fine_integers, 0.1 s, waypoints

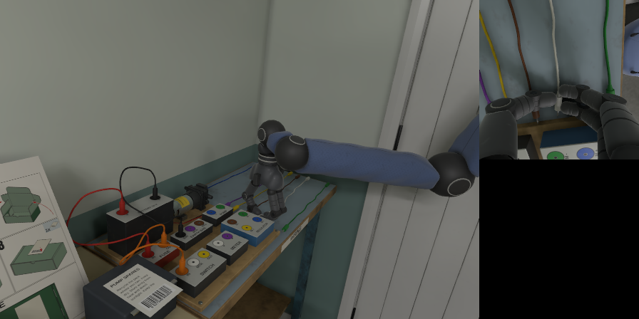R 778 -318 822, 1 0 -100, -81 59 0, 3, tips 0 -15 158, 15 8 160, -15 13 160. Base. Camera 742 553 1304, 13 -94 -33, -98 -16 8
77758,-31756,82182,-14221,27967,-50,348,0,-1519,15808,1517,836,15971,-1517,1323,15966,0,0,0

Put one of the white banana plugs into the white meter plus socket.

77705,-31774,82008,-14388,27890,-53,0,0,-892,15515,1517,257,15746,-1517,842,15748,0,6,3
